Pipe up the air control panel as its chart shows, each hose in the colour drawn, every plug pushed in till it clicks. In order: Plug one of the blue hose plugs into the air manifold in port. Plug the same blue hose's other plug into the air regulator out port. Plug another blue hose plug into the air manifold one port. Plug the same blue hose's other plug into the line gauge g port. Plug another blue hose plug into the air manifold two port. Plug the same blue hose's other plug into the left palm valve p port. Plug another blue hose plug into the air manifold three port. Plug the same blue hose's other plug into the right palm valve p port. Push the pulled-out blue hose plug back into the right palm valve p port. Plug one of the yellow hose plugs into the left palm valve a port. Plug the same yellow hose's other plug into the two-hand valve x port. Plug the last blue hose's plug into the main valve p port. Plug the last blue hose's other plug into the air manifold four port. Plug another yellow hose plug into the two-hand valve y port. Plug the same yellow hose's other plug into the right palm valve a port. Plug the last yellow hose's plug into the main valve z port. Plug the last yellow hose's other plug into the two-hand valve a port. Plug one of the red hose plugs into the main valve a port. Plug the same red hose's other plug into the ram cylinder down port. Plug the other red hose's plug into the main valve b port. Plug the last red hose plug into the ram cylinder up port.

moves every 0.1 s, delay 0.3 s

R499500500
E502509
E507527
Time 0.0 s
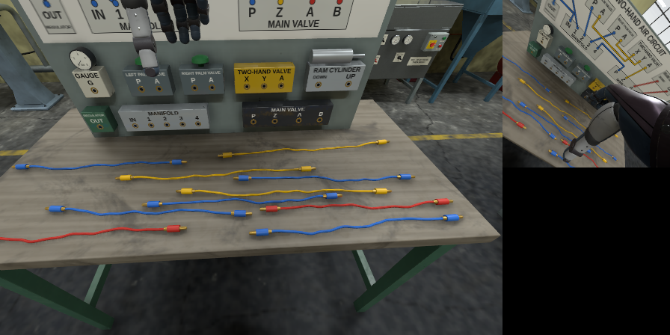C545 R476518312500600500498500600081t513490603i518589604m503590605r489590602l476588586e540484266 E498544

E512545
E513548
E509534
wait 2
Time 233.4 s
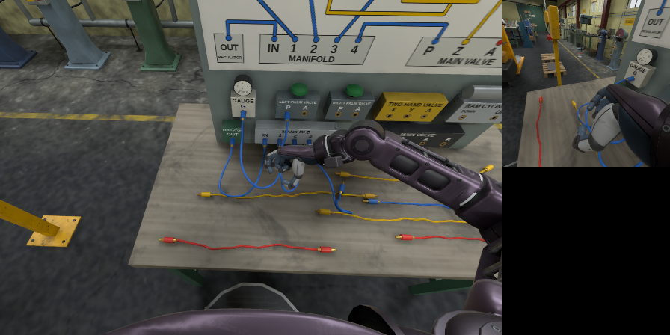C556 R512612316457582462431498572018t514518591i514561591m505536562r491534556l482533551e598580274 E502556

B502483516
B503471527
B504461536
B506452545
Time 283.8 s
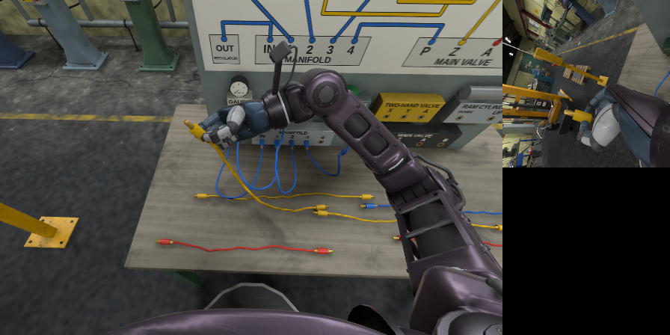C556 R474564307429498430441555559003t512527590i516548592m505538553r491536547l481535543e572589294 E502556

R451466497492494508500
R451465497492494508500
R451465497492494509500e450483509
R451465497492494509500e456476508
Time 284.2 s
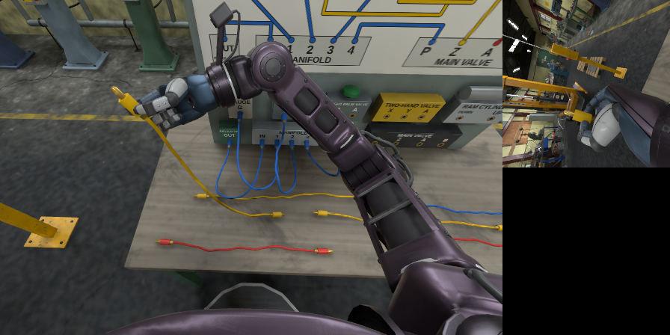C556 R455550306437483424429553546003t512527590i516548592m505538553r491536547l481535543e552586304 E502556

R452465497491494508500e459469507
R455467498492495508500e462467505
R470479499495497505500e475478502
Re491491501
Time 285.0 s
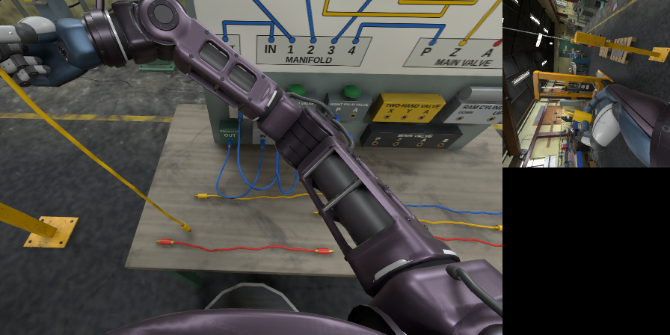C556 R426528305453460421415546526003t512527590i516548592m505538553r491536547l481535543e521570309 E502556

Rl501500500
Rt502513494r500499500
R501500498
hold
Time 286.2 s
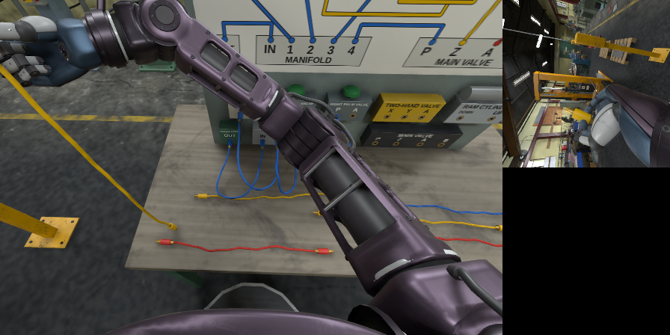C556 R426528305453460422415546527005t515526590i515548592m505539552r491536546l482535542e521570310 E502556

hold
hold
hold
Rt501513494i503487492m500499501
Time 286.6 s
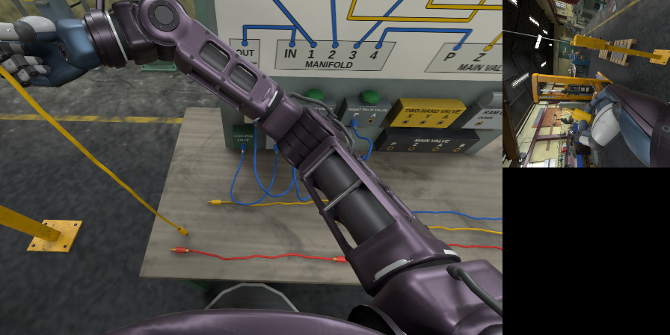C557 R427529304453460422416547527005t515526590i515548592m505539552r491536546l482535542e524570308 E502556

hold
R495501501
hold
hold
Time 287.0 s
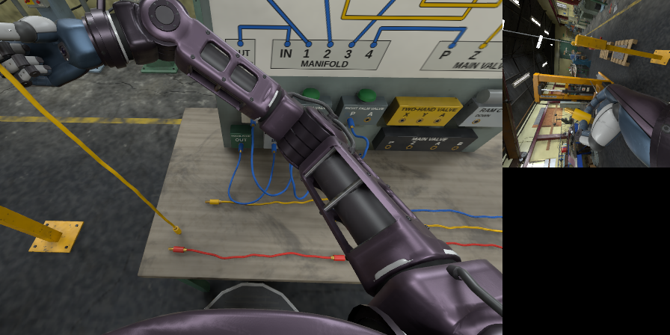C556 R426528305453460422415546527004t514526590i515548592m505538552r491536546l482535542e521570310 E502556

hold
hold
R522501506496506496500e534495507
R545503513492512492500e564490510
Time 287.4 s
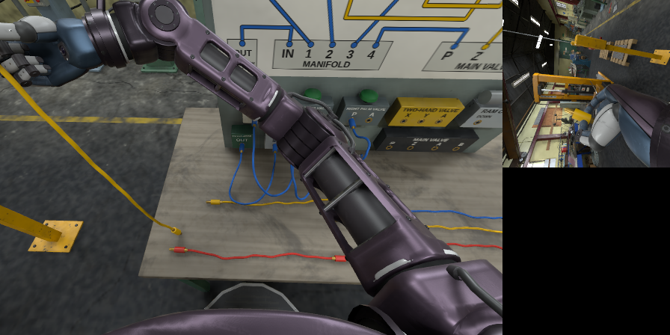C556 R426528305453460422415546527004t514526590i515548592m505538553r491536546l482535542e521570309 E502556

R562503518490515490500t501515493i503486491e580488506
R562503517490515490500e574491497
R557506516490514490500t502517492i504484489
R554511515490515490500t503519490i504482487
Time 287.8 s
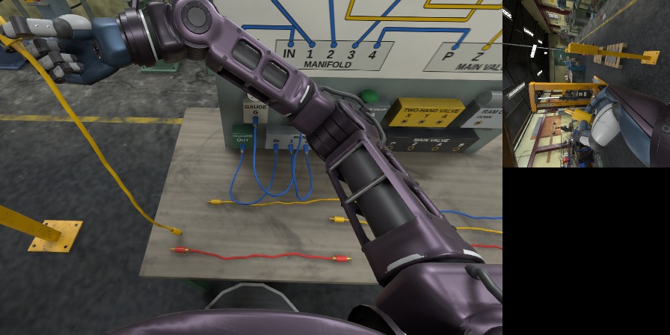C556 R437529308442458430422554532004t514526590i515548592m505538553r491536546l482535542e534568311 E502556

R554515515490515489500t504521488i505480485
R556516515490515489500t505523485i505478483
R555519515490514490500t505525483i506477481
R553521514490514490500
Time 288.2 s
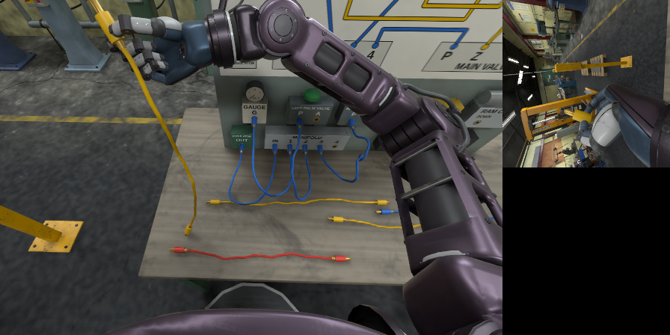C556 R460533316424458450438568538004t513526590i515548592m505538553r491536546l482535542e562565308 E502556

R550524513490514489500t505525484
R549526512490515489500
R548528512490515490500e536492464
R547530512490515490500
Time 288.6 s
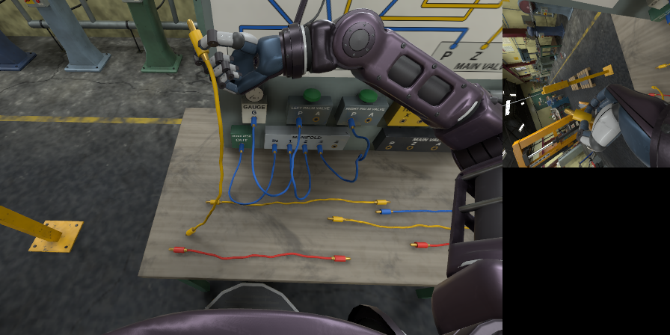C556 R481541323410465473456581538003t513527590i515548592m505538553r491536546l482535542e584562297 E502556

R546532511490514490500
R544535511490514489500
R542538511490515489500
R539540511490515489500
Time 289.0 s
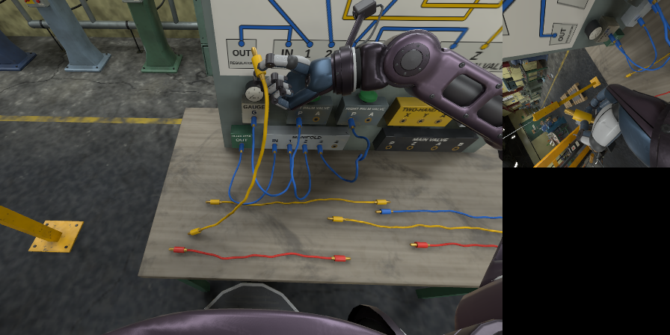C556 R501553329403475497476591533003t513527590i515548592m505538553r491536546l482535542e598559283 E502556

R536542510490515490500
R533544510490515490500
R530546511490515490500
R527547511490515489500
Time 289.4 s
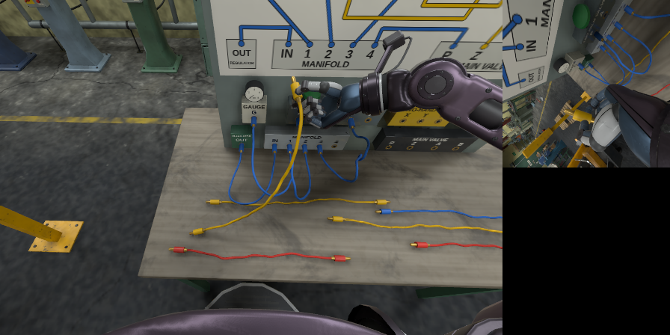C556 R518569334402490519495597523003t513527590i515548592m505538553r491536546l482535542e606558271 E502556

R525549511489515489500
R523549512490515490500
R521548513490514490500e497505506
R519546514491513491500e495504510
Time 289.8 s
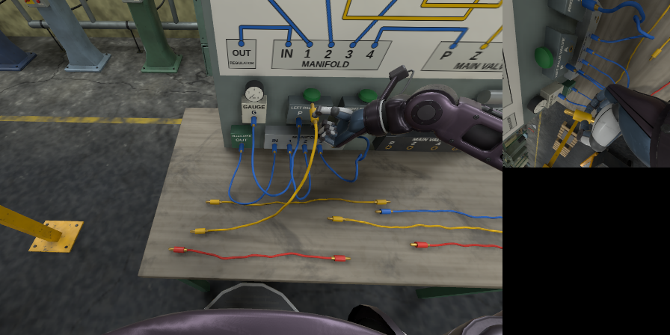C556 R530588339408507539512599508003t513527590i515548592m505538553r491536546l482535542e608559267 E502556

R515539517492512492500e492507514
R511531521493510493500
R506522526495507494500
R502514528497505496500
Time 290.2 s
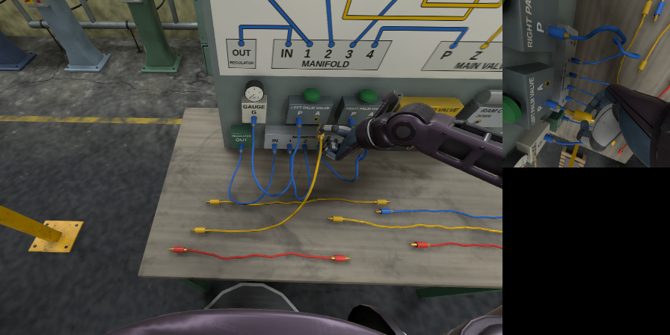C556 R539607345419524553524597492003t513527590i515548592m505538553r491536546l482535542e606562269 E502556

R499506519
hold
Rt505523485i505478483
Rt504519489i504482487m500501499r500501500
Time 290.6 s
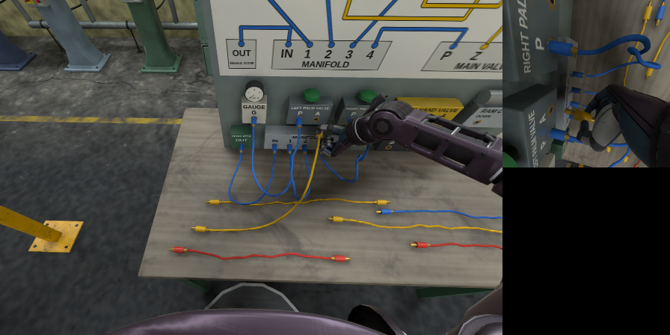C556 R542616356426533558529594484003t513527590i515548592m505538553r491536546l482535542e602565276 E502556

Rt504515492i503486491r500501499l500501499
Rt503513494i502487493
Rr500499500l500500501
Rt503513494i502487492r500500501l500499501
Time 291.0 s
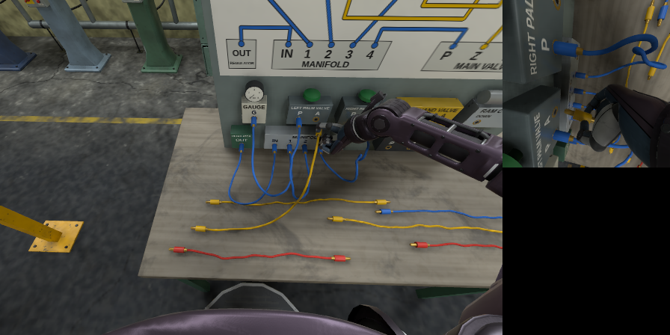C556 R542616356426533559529594484004t513527590i516548592m505538552r491537546l482535542e600566278 E502556

hold
hold
hold
hold
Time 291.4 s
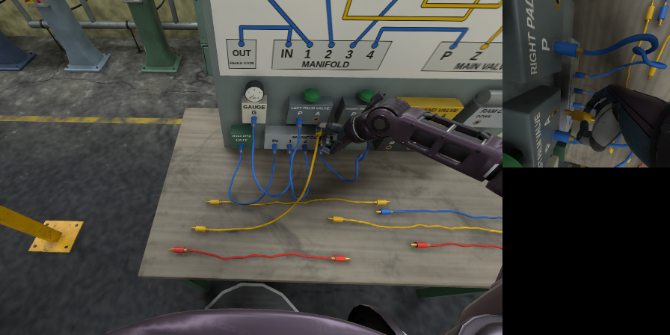C556 R542616356426533559529594484004t513526590i517548593m505539552r492536547l481535542e601566278 E502556

R495501504
R492502508
R493502509
R497501508
R499500507
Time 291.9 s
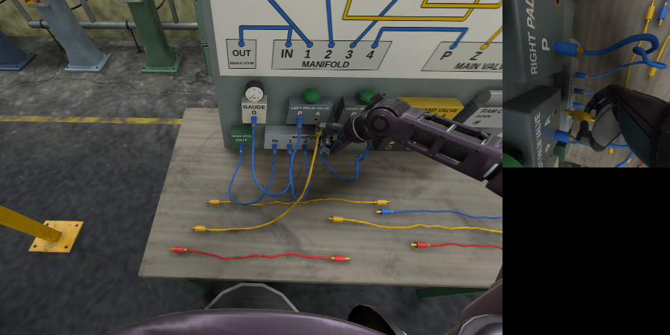C556 R542617357426533559529594484004t513526590i516548592m505539552r492537547l481535542e600566279 E502556

R499499506
R499499504
hold
Rt504516492i502485490m500499501l501500500
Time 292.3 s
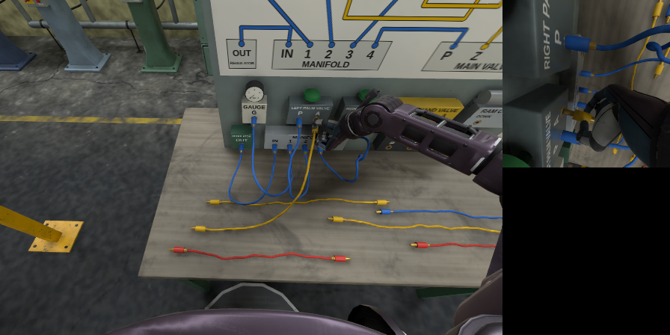C556 R541617361426533559529594484004t513526590i516548592m505539552r492537547l481535542e598567281 E502556

Rt505518491i503483488
Rt505520489i503481486
R500499501t506524486i505478483
R502498502499501500500t506525484i505477482
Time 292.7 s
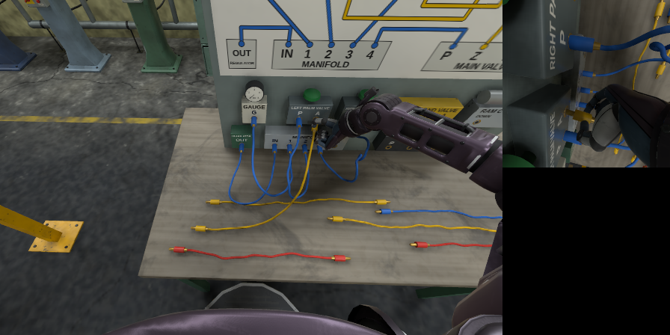C556 R541617362426533559529594484004t513526590i516548592m505538552r492537547l481535542e597567282 E502556

R504496502
R506496503
R505496505499500500500
R503497507
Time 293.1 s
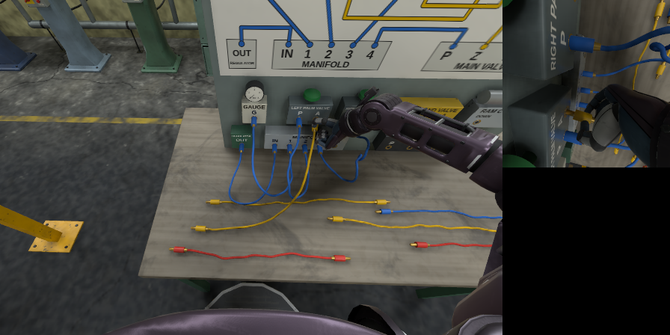C556 R541617362426533559529594483003t512527590i515548592m505538553r492537547l482535542e597567282 E502556

R502498508499501500500t507526483i506476481
R501499509498501500500
R501498510497502500500
R501498511497502500500
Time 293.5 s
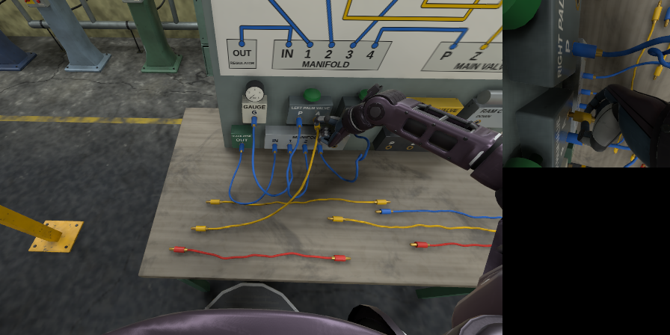C556 R543616363426534558529594481003t511527591i515548592m505538553r492537547l482535542e597567283 E502556

R500498512497502500500
R500499512
R500499510498501500500
hold
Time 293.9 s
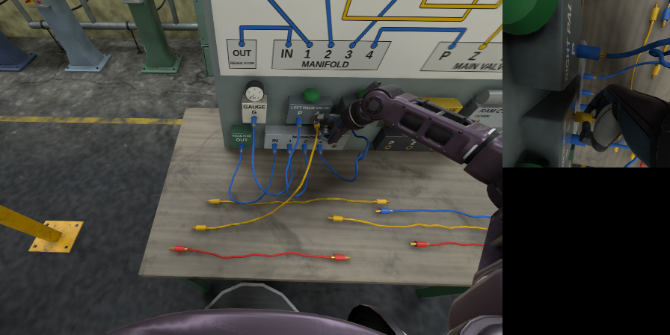C556 R543616365427536558528593477003t509528590i515548592m505538553r492537547l482535543e595567286 E502556

hold
hold
R500499502504500500500
R500499497507499500500
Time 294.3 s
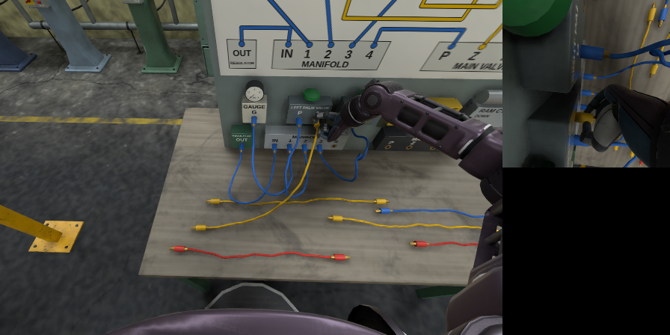C556 R543616367427538557528592474002t508528590i515548592m505538553r492537547l482535543e594567288 E502556

R500499495
R499499495
R499498496501500499500
hold
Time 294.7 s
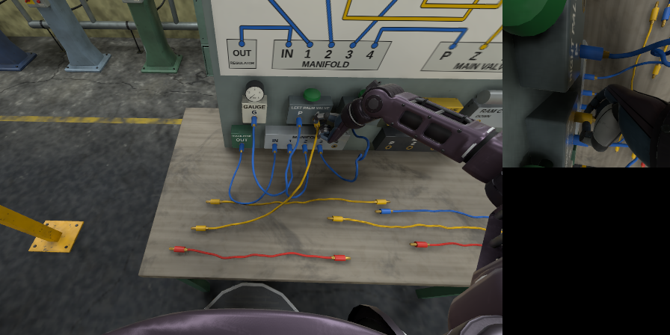C556 R543616365427536558528593478003t510528591i515548592m505538553r492537547l482535543e596567285 E502556

hold
R500499497500500500500r500499500
Rt506519488i504483487m500500502r500499502l500500501
Rt504505497i501498496m500500505l500499503
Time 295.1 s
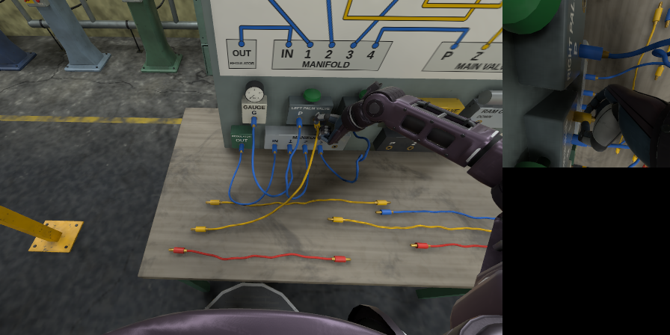C557 R543616364427535559529594480003t511527591i515548592m505538553r492537547l482535542e596567283 E502556

Rt503493500i499510499m500499509r500497506l501498506
R500499497t502491500i498512499m500499507r500498507l500499504
Rt502490501i498512500m500500505r500499507
Rt500496500i499505500r500501505l500500501
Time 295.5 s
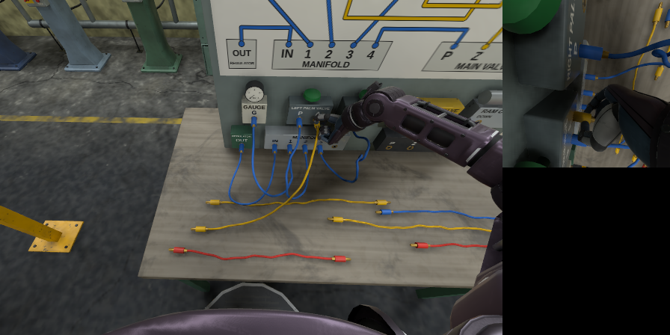C557 R543616364427535558529594480004t511527591i515549592m505537555r492536548l482535544e596567283 E502556

Ri500501500r500501504l500500501
R500499498t500501499i500498500l500500501
R508494492l501499502e508493492
R516489484501498500500
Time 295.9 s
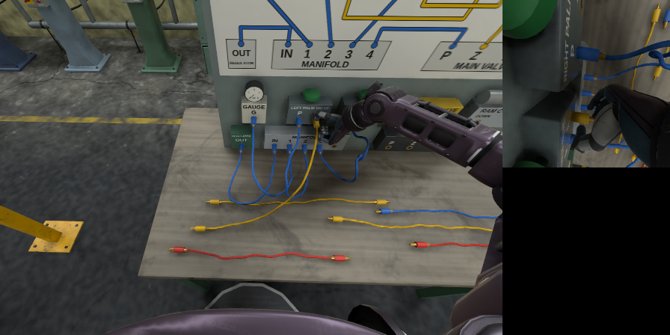C556 R543616364427535558529594480019t514517591i514562591m505537562r492534555l482534548e596567284 E502556

R517485478503493499500r500500499
R511484474505488498500
R504484473506485498500r500500498
R499485472507483498500
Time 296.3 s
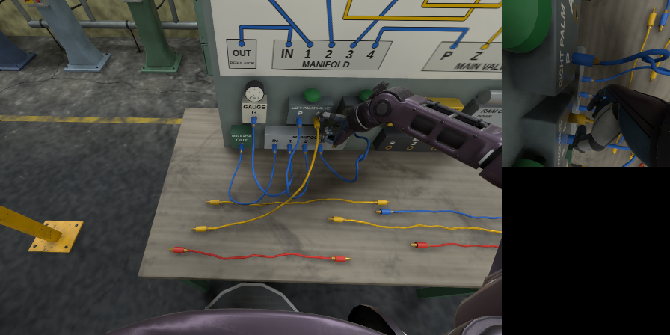C556 R546614361426535558529594480018t514518590i514560591m505537563r492534558l482533550e599564280 E502556

R495488473508482497500
R491491473509482497500
R488494474509482497500
R486496475509482497500
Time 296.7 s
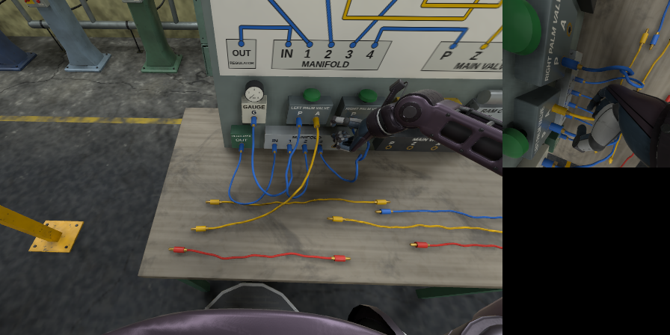C556 R549608350418533546534594494017t514518590i514560591m505537563r492534556l483532550e605562271 E502556

R482499475510482497500
R478500476510483497500
R475501477511484496500
R472501477511484496500
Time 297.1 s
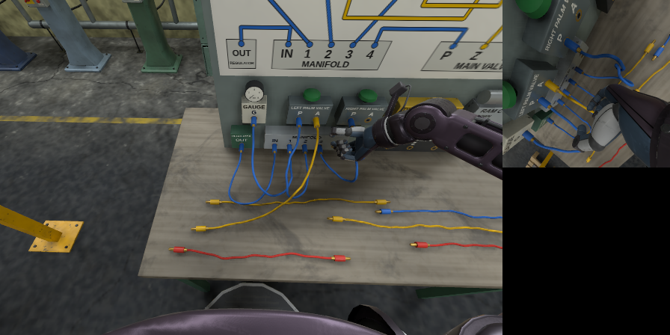C556 R545605340410532529537592514017t514518590i514560591m505537563r492534556l483532550e608561265 E502556

R470501478512485496500
R468500478512485496500
R465500480513485495500
R464500481513486495500e494503513
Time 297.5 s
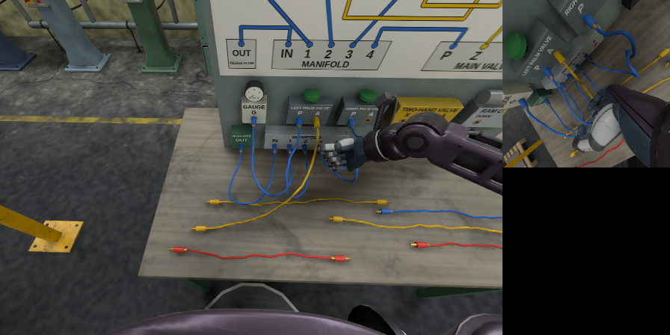C556 R536606330407534513536586536017t514518590i514560591m505537563r492534556l483532550e609561263 E502556

R462502482513487495500e492507516
R461504482514487494500e489512519
R459507483514488493500e485518523
R460509485514489493500e480521525
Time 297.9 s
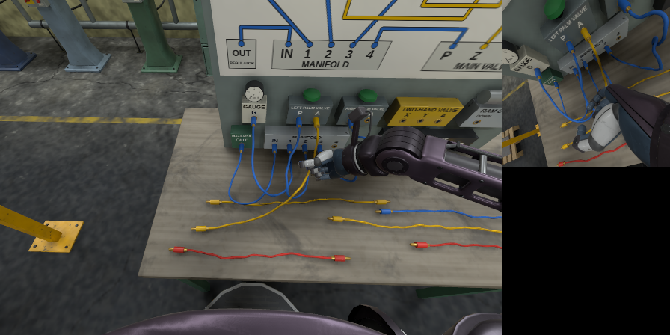C556 R522606321408539500532575558017t514518590i514560591m505537563r492534556l483532550e607563266 E502556

R459514486515490493500e476526526
R460518487516490492500
R461523488515491492500
R463526488515491491500
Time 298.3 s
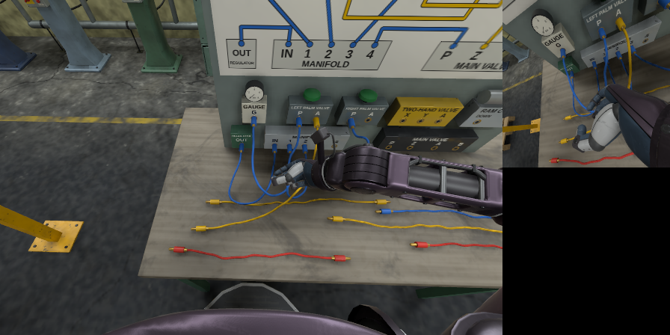C556 R507609315413548493527560576017t514518590i514560591m505537563r492534556l483532550e601569275 E502556

R466531489515492490500
R468535489515492489500e465533510
R472539490515493489500e466531506
R474541490515493488500e466530502
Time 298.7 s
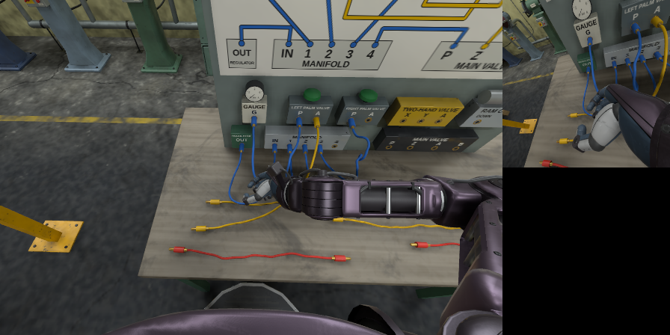C556 R492618310419559493521540589017t514518590i514560591m505537563r492534556l483532550e589582284 E502556

R476542491514494488500e467529499
R476542492513494488500e467526497
R476541494512495489500e466523497
R476534497509496491500e468519498
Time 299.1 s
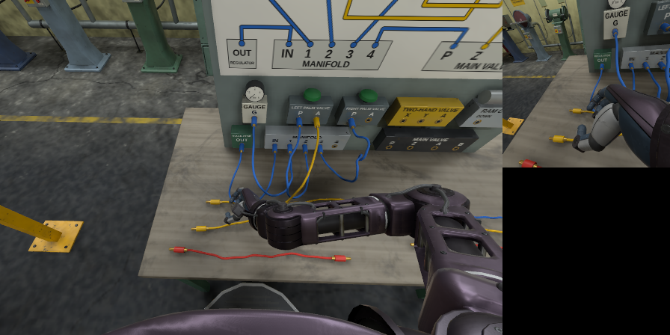C556 R481633306430572499516517597017t514518590i514560591m505537563r492534556l483532550e575595287 E502556

R484521499505497495500e479511499
R493508499502499498500
hold
hold
